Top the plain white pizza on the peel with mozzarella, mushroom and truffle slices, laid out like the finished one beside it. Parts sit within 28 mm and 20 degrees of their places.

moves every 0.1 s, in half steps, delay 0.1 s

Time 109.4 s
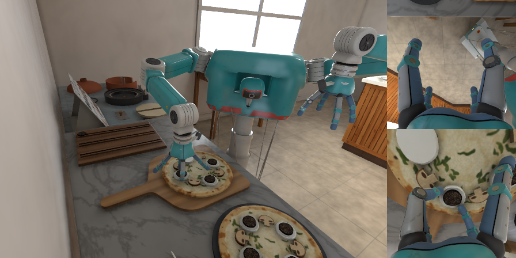C527 R499623402500600500515500401044t500471623i593500611m500529623r411500615e463552464 L606564404500600501403500522126t500573623i573500623m500427623r427500623e674521428

R502472501i502500498
R502462501i503500497
R501456503i502500498r497500497
R501454503r497500497
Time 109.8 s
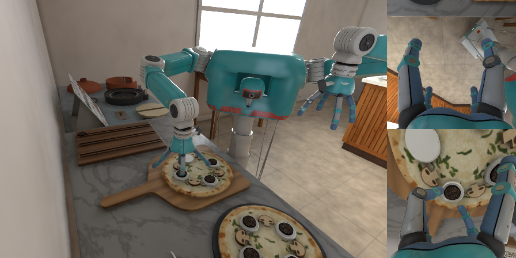C527 R499617402500600500515500401044t500471623i595500610m500529623r409500613e463550464 L606564404500600501403500522126t500573623i573500623m500427623r427500623e674521428

R501458503
R501472503
hold
hold
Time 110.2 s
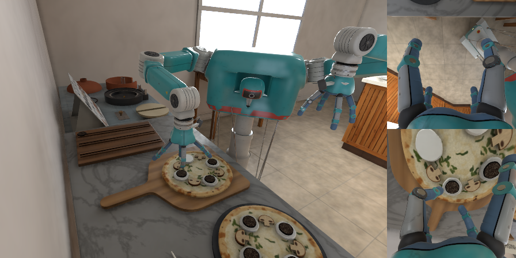C527 R499610402500600500515500401044t500471623i596500609m500529623r410500614e462546465 L606564404500600501403500522126t500573623i573500623m500427623r427500623e674521428

hold
Rt500497501m500503501
Rt500487503m500513503
Rt500474503m500528503
Rt500464500m500537500
Rt500471498m500532497
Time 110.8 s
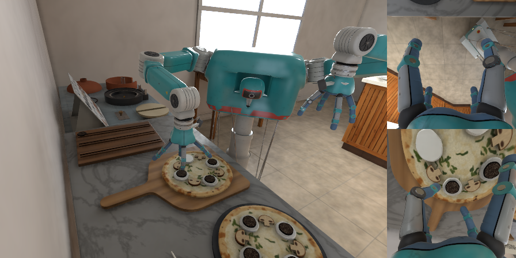C527 R499610402500600500515500401068t500459626i596500609m500540626r410500614e462546464 L606564404500600501403500522126t500573623i573500623m500427623r427500623e674521428

Rm500520496
Rt500492497
hold
Rt500497499
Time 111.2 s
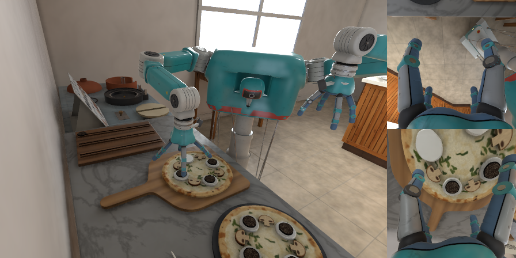C527 R499610402500600500515500401126t500430624i596500609m500571624r410500614e462546464 L606564404500600501403500522126t500573623i573500623m500427623r427500623e674521428

hold
R490496506500504500500t500510500m500492500r494500495
R475496515500508500500t500513500m500488500
R454498526500514500500t500511500m500489500
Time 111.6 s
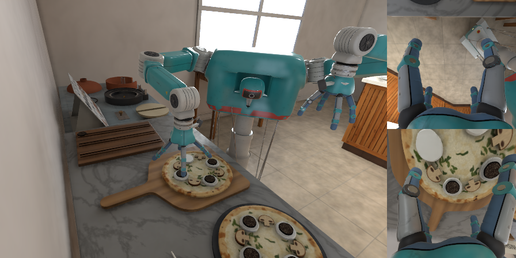C527 R498610402500600500514500401126t500429624i596500609m500570623r409500613e461546465 L606564404500600501403500522126t500573623i573500623m500427623r427500623e674521428

R430498539500516500500t500508499m500490499e448488543 Le502500501
R415498547500518500500t500506500m500489500e439484557
R406498552500518500500t500506500m500489500
R402500555500518500500t500506500m500488500
